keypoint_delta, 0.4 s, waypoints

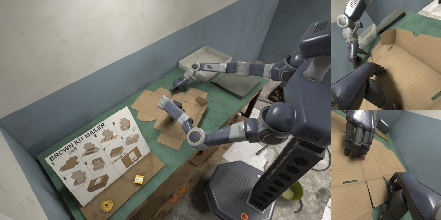R 81 1005 1084, -9 100 -2, -95 -9 -29, 30, tips 12 15 108, 16 78 108, 7 43 75, -10 40 66, -21 39 60. L 61 995 867, 1 100 2, -53 2 -85, 96, tips 16 11 123, 21 -100 126, 3 -106 124, -12 -103 122, -28 -102 103. Base. Camera 1840, -1 74 67, 100 1 0

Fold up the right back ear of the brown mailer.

R491465484496499498505500501t507502498i500500500m500500500r500500500l500500500 L501513500507497506494502483t499493502i500499500m501503502r500500500 B500500500
